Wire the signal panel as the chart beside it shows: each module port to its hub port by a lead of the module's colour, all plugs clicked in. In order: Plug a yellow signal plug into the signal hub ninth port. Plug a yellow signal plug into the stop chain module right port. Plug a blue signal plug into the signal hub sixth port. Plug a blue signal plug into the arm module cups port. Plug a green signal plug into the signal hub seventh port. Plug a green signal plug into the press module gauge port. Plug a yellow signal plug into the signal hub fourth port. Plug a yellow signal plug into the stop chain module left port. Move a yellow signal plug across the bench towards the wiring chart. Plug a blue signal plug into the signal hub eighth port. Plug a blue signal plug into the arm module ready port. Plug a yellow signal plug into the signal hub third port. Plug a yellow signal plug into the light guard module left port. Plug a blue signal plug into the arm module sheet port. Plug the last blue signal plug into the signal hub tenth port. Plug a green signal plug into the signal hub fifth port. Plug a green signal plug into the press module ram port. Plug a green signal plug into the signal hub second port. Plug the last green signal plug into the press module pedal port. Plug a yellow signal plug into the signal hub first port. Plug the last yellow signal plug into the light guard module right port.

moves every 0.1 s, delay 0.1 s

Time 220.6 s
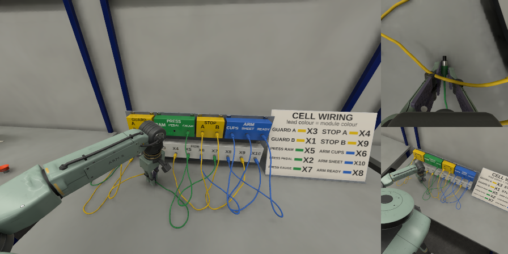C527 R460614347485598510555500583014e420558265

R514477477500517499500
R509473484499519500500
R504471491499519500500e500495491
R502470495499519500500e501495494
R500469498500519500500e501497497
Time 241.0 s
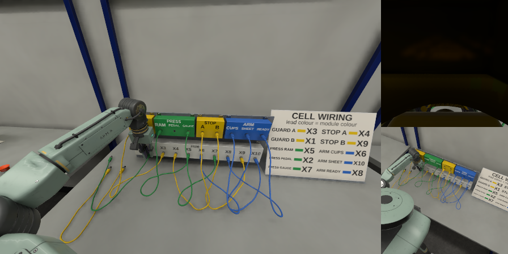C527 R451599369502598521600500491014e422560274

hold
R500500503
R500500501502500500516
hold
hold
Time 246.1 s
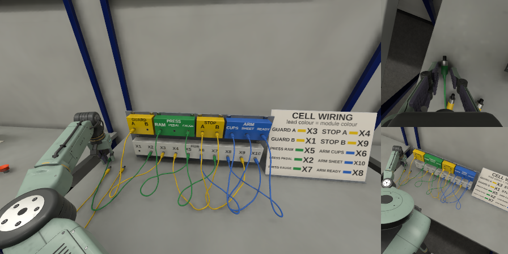C527 R392616380495598517597500525023e423573285

hold
hold
hold
hold
R500492498
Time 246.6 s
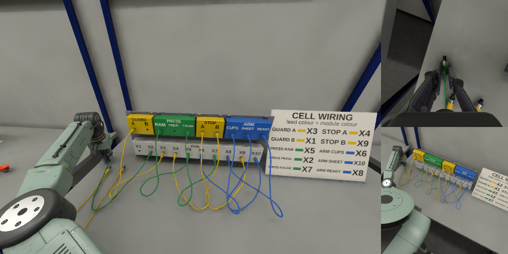C527 R392616380495598517597500525014e423573285

R501483495e500489494
R504472483501502500500e494483480
R508466470500505500500
R511463461500507499500
R512463457500507499500
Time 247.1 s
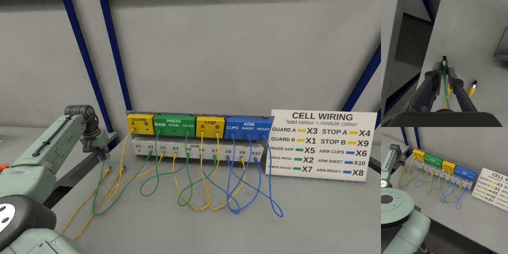C527 R394604371496598518598501520014e421568278

R513465456500507499500
R515466455499507499500e495484459
R519467457499507499500
R524468460499507499500
R531471462499507499500
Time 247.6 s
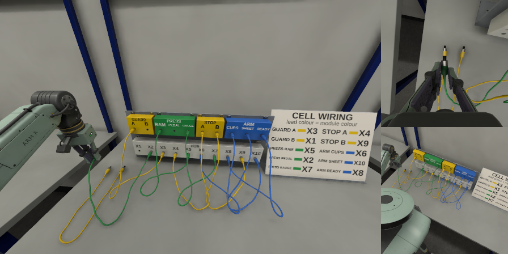C527 R402587349498598519600500508014e417561256

R537472465499506499500e502488471
R542475470499506499500e503488476
R546478476499505499500e504489482
R550481481500504499500e505489488
R553483484500504499500e505488493
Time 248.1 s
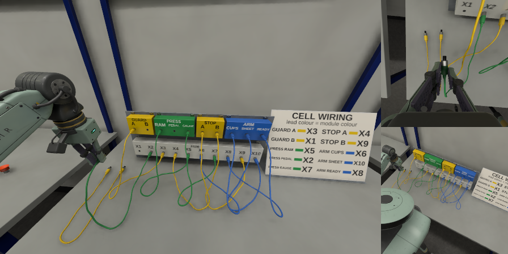C527 R423574333500598519600500499014e418555242

R554486490499503499500e505487500
R556487496499503499500e506485507
R556489504500503499500e506487518
R555491512e504492530
R553493522500502499500e504496544
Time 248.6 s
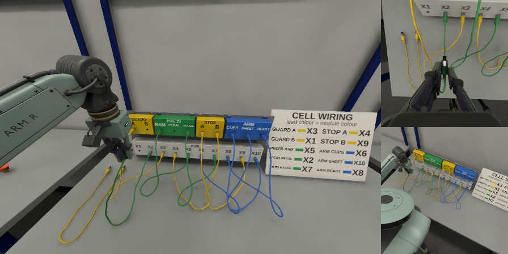C527 R451567331501598519600500494014e421548243

R548496530500502499500e506499552
R543498538e510500555
R539501542502501500500
R533502543
R526502539
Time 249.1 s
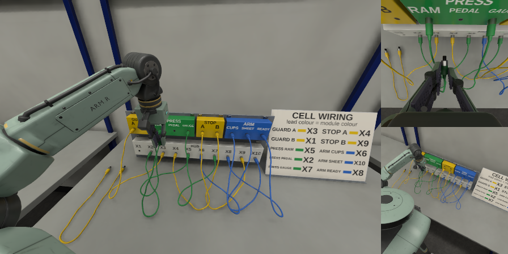C527 R474566349502598519600500491014e426546268

R518501529
R512501520e509496515
R505500509e504497504
R501500503
hold
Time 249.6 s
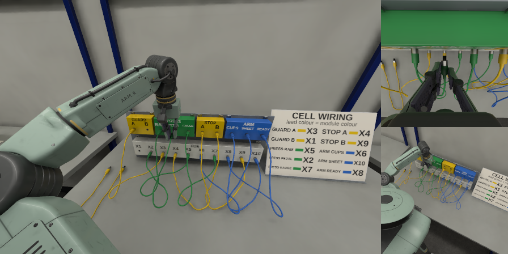C527 R481567360502598520600500491014e432543281

hold
hold
hold
R500501501
R500501503
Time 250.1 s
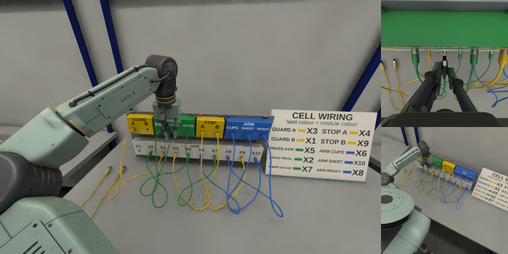C527 R481567360502598520600500491014e432543281

R501501505
R501500506
R501500506
R500500506
R500500506
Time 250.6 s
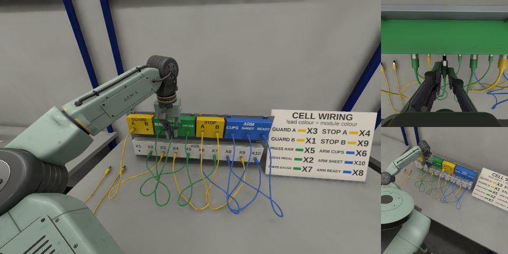C527 R481567363502598520600500491014e433544283

R500500506
R500500506
R500500507
R501500508
R501500509
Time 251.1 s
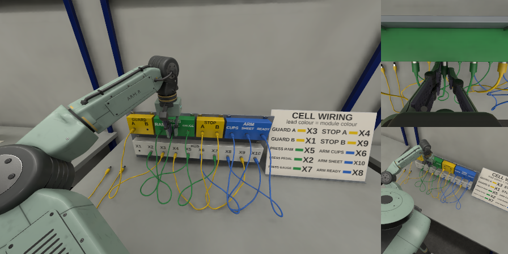C527 R482567365502598519600500491014e434544285

R501500509
hold
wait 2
R500500503
R500500501502499499516
hold
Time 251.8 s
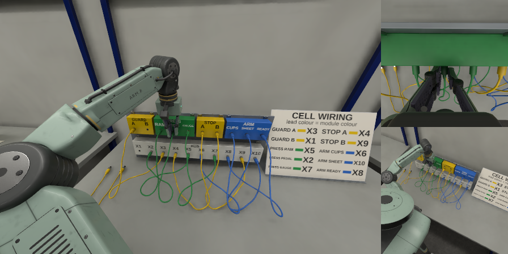C527 R482567367502598519600500491014e435544287

R500501499501500500500
R500500499
R499499499
R498493498e501494497
R493487496e501493494
